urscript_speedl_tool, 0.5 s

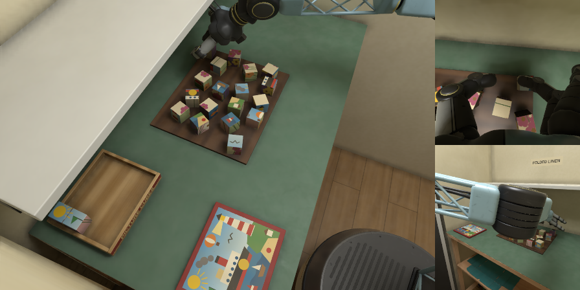R -46 649 792, -60 76 27, 38 -2 92, 40, tips 0 -33 158, 30 124 157, 0 30 160, -30 125 157. Camera 738, 1 84 54, 100 -1 0

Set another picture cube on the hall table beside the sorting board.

speedl(in_tool([-0.030, 0.094, 0.027, 0.01, -0.01, 0.00]), a=5)
rq_move(189)
set_thumb([0.000, 0.000, 0.000])
set_index([0.000, 0.000, 0.000])
set_middle([0.000, 0.000, 0.000])
set_ring([0.000, 0.000, 0.000])
